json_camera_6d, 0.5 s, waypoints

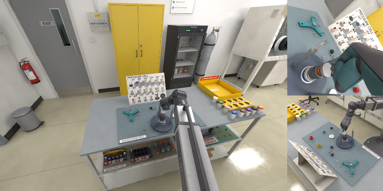R 160 108 863, 13 75 65, -59 -47 66, 0, tips 22 45 80, 18 50 119, 6 36 87, -8 32 78, -19 32 71. Base. Camera 757, 0 -82 -57
{"arm": {"position": [0.160, 0.108, 0.863], "rotation": [-0.797, 0.467, -0.383, -0.590, -0.466, 0.659], "gripper": 0.000, "thumb": [0.022, 0.045, 0.080], "index": [0.018, 0.050, 0.119], "middle": [0.006, 0.036, 0.087], "ring": [-0.008, 0.032, 0.078], "little": [-0.019, 0.032, 0.071]}, "base": [0.000, 0.000, 0.000]}

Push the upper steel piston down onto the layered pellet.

{"arm": {"position": [0.160, 0.115, 0.873], "rotation": [-0.797, 0.467, -0.383, -0.590, -0.466, 0.659], "gripper": 0.000, "thumb": [0.021, 0.045, 0.080], "index": [0.017, 0.050, 0.119], "middle": [0.006, 0.036, 0.087], "ring": [-0.008, 0.032, 0.078], "little": [-0.019, 0.032, 0.071]}, "base": [0.000, 0.000, 0.000]}
